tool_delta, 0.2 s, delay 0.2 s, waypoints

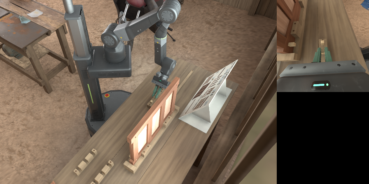R 90 1228 977, -40 71 -58, -82 0 57, 12. Base. Camera 2072, -1 77 63, 100 1 0

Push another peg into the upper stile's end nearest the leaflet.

R543494462510501511488 B500500501
